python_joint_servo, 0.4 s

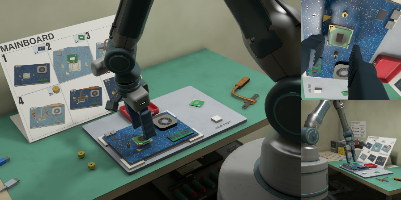R joints -39 32 123 -35 26 144, 430 240 69, 20 -16 -97, 94 30 15, 45. Torso joints 205. Camera -555 439 710, 85 -20 -49, -26 -96 -5
arm.servo_j([-0.675, 0.565, 2.139, -0.617, 0.451, 2.509])
arm.gripper.move(0.045)
torso.move(0.205)

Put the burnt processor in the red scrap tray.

arm.servo_j([-0.670, 0.564, 2.141, -0.615, 0.447, 2.501])
